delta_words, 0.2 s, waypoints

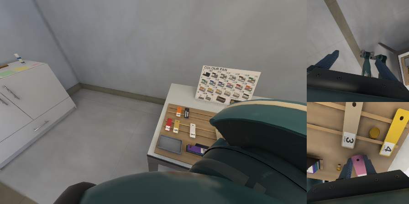R 426 577 250, 0 100 0, 99 0 15, 34. L -493 213 33, 0 100 0, 82 0 57, 110. Base. Head -35 41. Camera 612, 0 66 75, 100 0 0

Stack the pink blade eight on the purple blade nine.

R left 8 up 37 away 1 ccw 6 close 3 L right 0 B500500500
